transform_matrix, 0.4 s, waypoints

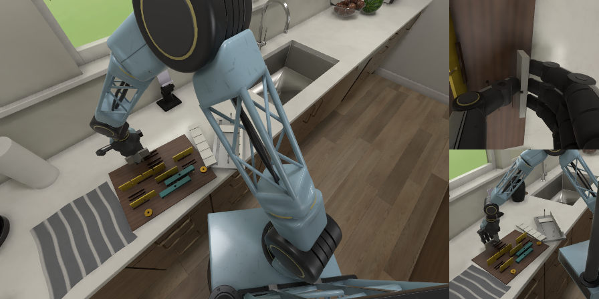R 487 539 986, 18 13 -98, 85 48 22, 4, tips 0 -17 175, 30 10 177, 0 10 177, -30 10 176. Camera 10 196 1677, 55 -6 -83, -11 -99 0
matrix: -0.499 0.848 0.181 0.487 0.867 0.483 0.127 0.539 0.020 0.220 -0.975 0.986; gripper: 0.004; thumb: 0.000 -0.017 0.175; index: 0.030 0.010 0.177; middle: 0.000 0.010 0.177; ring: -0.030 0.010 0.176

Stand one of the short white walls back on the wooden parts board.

matrix: -0.498 0.851 0.167 0.488 0.867 0.484 0.119 0.539 0.021 0.204 -0.979 0.974; gripper: 0.000; thumb: 0.000 0.008 0.162; index: 0.030 -0.002 0.171; middle: 0.000 -0.003 0.171; ring: -0.030 -0.002 0.171
